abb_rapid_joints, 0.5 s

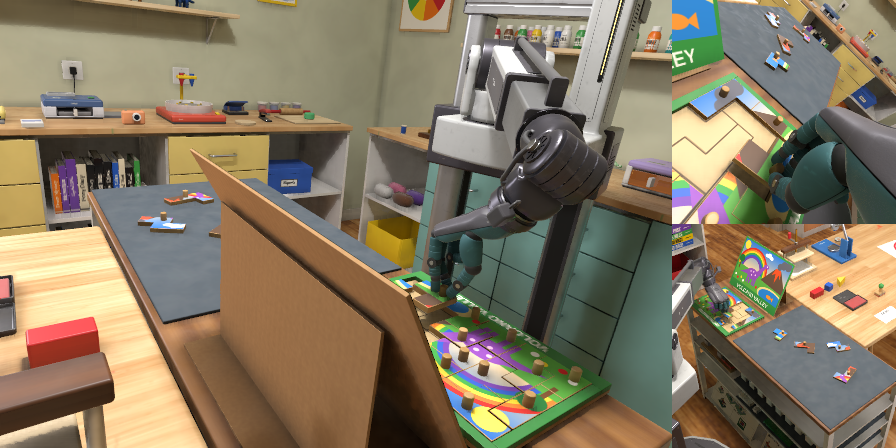R joints -27 80 155 -29 -103 129, 603 172 58, 2 0 -100, -23 -97 -1, 3, tips 16 40 121, 23 62 122, 6 53 122, -8 30 72, -17 31 64. Torso joints 645. Base. Camera 1194 398 360, -76 -56 -34, -62 78 9
MoveAbsJ [-26.7,80.3,155.1,-28.7,-103.1,129.3], vmax, fine, tool0;
g_MoveTo 2.7;
Set_thumb [15.9,39.9,121.4];
Set_index [23.5,62.0,122.5];
Set_middle [5.8,53.1,121.5];
Set_ring [-7.8,29.9,71.8];
Set_little [-17.2,31.0,64.3];
Set_torso [645.3];
Set_base [0.0,0.0,0.0];

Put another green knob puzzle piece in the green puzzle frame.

MoveAbsJ [-26.6,80.3,154.1,-28.7,-103.0,129.2], vmax, fine, tool0;
g_MoveTo 0.4;
Set_thumb [17.1,42.9,120.4];
Set_index [23.3,59.6,122.3];
Set_middle [5.8,52.9,121.3];
Set_ring [-8.1,29.7,71.1];
Set_little [-16.5,31.2,64.8];
Set_base [0.2,-0.1,0.0];
